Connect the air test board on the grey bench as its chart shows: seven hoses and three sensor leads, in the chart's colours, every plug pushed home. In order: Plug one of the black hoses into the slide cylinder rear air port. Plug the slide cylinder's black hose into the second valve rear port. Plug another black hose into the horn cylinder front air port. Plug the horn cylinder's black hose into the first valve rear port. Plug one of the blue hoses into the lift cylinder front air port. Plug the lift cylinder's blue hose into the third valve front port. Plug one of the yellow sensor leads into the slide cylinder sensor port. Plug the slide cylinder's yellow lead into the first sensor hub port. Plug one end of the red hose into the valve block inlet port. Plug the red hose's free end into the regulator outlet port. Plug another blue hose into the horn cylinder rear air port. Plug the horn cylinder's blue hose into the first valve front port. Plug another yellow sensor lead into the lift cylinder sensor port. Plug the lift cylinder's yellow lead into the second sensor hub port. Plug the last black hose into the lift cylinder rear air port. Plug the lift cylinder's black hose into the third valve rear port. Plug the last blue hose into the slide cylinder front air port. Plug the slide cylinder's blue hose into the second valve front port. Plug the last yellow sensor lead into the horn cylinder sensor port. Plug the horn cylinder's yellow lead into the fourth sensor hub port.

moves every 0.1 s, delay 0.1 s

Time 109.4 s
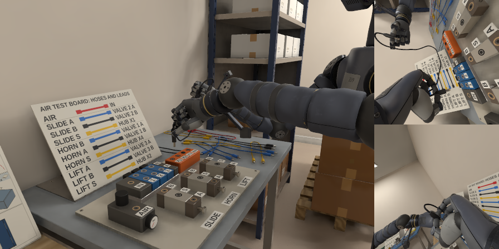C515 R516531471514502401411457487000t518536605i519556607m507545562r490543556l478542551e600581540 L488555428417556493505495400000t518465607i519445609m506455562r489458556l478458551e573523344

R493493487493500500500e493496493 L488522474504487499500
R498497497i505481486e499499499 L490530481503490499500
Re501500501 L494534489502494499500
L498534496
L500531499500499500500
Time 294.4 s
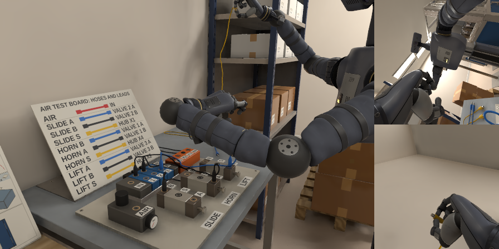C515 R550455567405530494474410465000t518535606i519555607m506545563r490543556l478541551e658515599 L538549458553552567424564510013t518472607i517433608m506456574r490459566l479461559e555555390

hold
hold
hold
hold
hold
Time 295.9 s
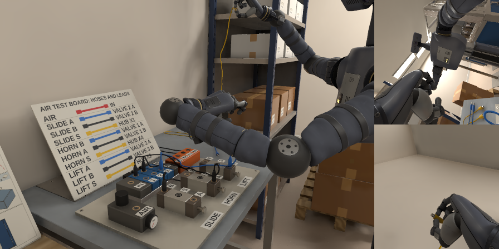C515 R550455567405530494474410465000t518535606i519555607m506545563r490543556l478541551e658515599 L538549458553552567424564510013t518472607i517433608m506456574r490459566l479461559e555555390

hold
hold
hold
hold
hold
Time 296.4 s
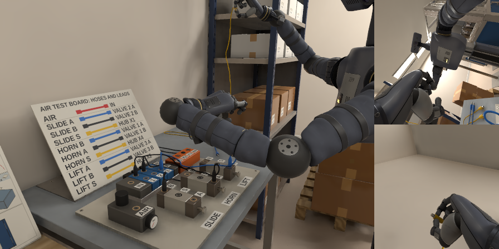C515 R550455567405530494474410465000t518535606i519555607m506545563r490543556l478541551e658515599 L538549458553552567424564510013t518472607i517433608m506456574r490459566l479461559e555555390

hold
hold
hold
hold
hold
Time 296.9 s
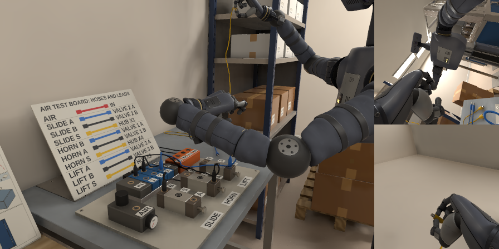C515 R550455567405530494474410465000t518535606i519555607m506545563r490543556l478541551e658515599 L538549458553552567424564510013t518472607i517433608m506456574r490459566l479461559e555555390

hold
hold
hold
hold
hold
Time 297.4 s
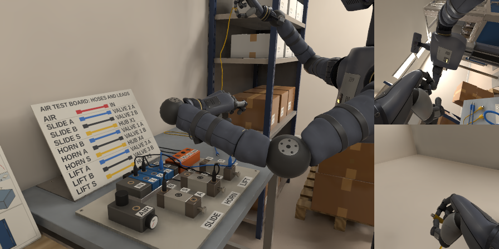C515 R550455567405530494474410465000t518535606i519555607m506545563r490543556l478541551e658515599 L538549458553552567424564510013t518472607i517433608m506456574r490459566l479461559e555555390

hold
hold
hold
hold
hold
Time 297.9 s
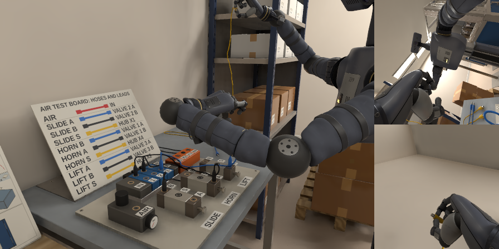C515 R550455567405530494474410465000t518535606i519555607m506545563r490543556l478541551e658515599 L538549458553552567424564510013t518472607i517433608m506456574r490459566l479461559e555555390

hold
hold
hold
hold
hold
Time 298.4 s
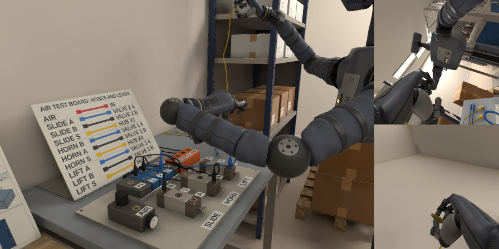C515 R550455567405530494474410465000t518535606i519555607m506545563r490543556l478541551e658515599 L538549458553552567424564510013t518472607i517433608m506456574r490459566l479461559e555555390

hold
hold
hold
hold
hold
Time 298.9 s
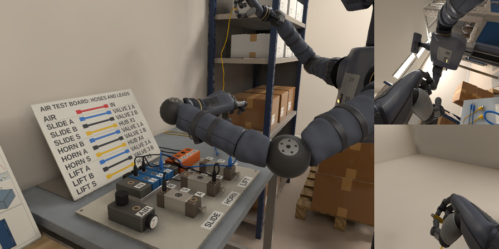C515 R550455567405530494474410465000t518535606i519555607m506545563r490543556l478541551e658515599 L538549458553552567424564510013t518472607i517433608m506456574r490459566l479461559e555555390

hold
hold
hold
hold
hold
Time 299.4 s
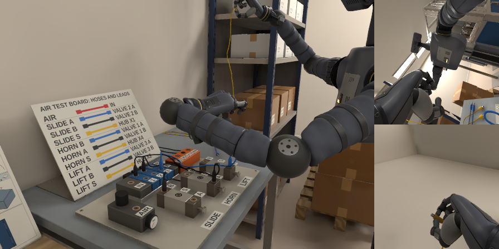C515 R550455567405530494474410465000t518535606i519555607m506545563r490543556l478541551e658515599 L538549458553552567424564510013t518472607i517433608m506456574r490459566l479461559e555555390

hold
hold
hold
hold
hold
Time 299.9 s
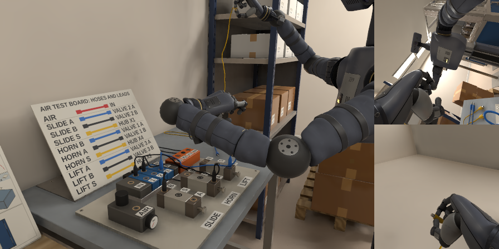C515 R550455567405530494474410465000t518535606i519555607m506545563r490543556l478541551e658515599 L538549458553552567424564510013t518472607i517433608m506456574r490459566l479461559e555555390

hold
hold
hold
hold
hold
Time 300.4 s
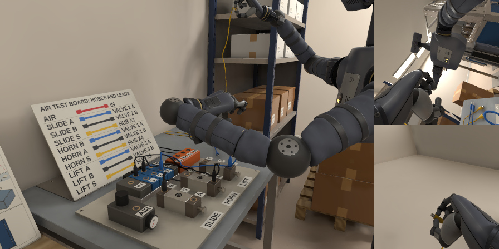C515 R550455567405530494474410465000t518535606i519555607m506545563r490543556l478541551e658515599 L538549458553552567424564510013t518472607i517433608m506456574r490459566l479461559e555555390

hold
hold
hold
hold
hold
